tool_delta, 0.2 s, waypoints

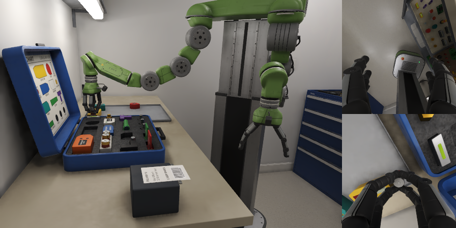R -396 309 1178, 0 100 0, -31 0 -95, 0, tips 19 -5 147, 18 6 147, -18 5 147, -18 -6 147. L 336 320 770, 0 100 0, -93 0 37, 126, tips 18 74 147, 18 -74 147, -18 -74 147, -18 74 147. Base. Camera 1225, 1 26 97, 100 -3 0

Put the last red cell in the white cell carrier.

R503504465500500499501t500510496i500485493m500485493r500514493 L500500500 B500500500
